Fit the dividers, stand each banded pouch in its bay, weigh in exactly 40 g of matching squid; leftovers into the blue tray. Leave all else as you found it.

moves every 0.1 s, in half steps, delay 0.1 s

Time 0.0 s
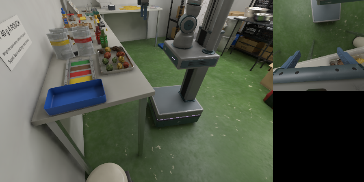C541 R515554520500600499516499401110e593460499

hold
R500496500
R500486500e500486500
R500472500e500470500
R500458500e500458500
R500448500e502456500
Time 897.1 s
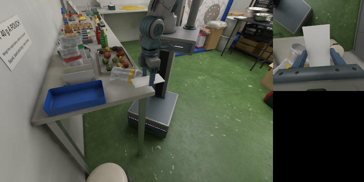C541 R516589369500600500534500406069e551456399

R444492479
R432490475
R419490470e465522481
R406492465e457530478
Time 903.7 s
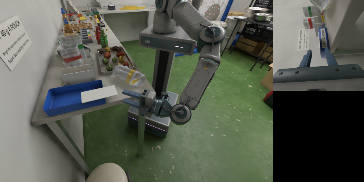C541 R488591344409500542500600500040e582548384

R436506534
R442504530e486512497
R463502518
hold
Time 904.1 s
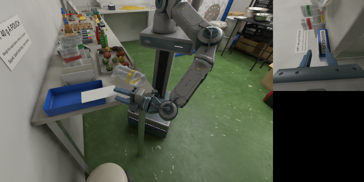C541 R479592349409500542500600500040e579549384

hold
R500500500500500500460
hold
hold
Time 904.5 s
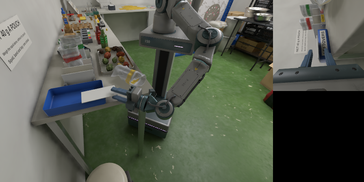C541 R476592351409500542500600500019e579549384

hold
hold
hold
R500490500
R500478500498500499500
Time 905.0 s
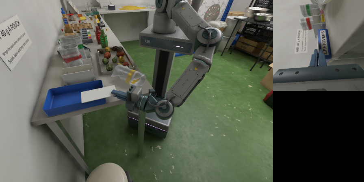C541 R475592351409500542500600500002e579549384

R500464500496500499500
R499458502494500498500
R498460506491500497500
R497466508487500495500
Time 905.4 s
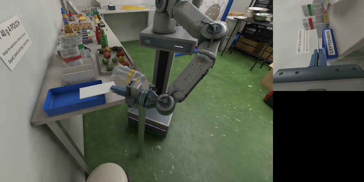C541 R475585351409503542501600497002e582544383

R495472509485500494500
R494474511483500494500
R494476511483500494500
R494476511483500494500
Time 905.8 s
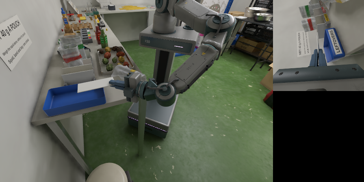C541 R474579353409511541506599486002e585537383

R493478512483500494500
R493478512481502493500
R495478513483502494500
R494476511483500494500
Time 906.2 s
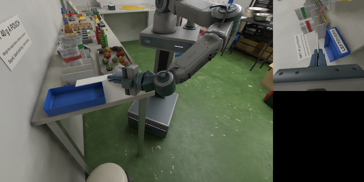C541 R473575355410520539510596474002e588529383

R494478511483500494500
R493478512481500493500
R493478512483500494500
R493476512483500494500
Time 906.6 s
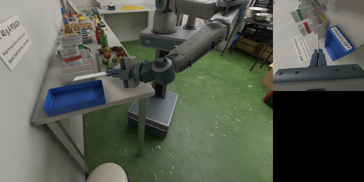C541 R472570358411529536514591462002e589520384

R493478512482500496500
R493478514482500496500
R493480514483500494500
R493480514483500494500
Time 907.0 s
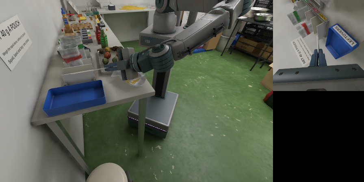C541 R471566360413536532518586451002e590512385

R491482514483500494500
R491482514483500494500
R491482514481500493500
R490482516481500493500
